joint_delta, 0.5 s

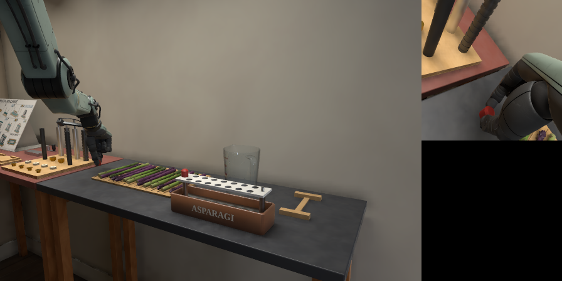R joints -44 33 47 -10 -43 16, 595 498 48, 2 2 -100, 83 55 3, 2, tips 19 42 148, 21 74 150, 8 53 78, -13 50 70. Torso joints 771. Base. Camera -129 -569 354, 80 56 -18, 57 -82 0

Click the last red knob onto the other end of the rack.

R500494520496483507498t505529488i505472488m500502498r500501498
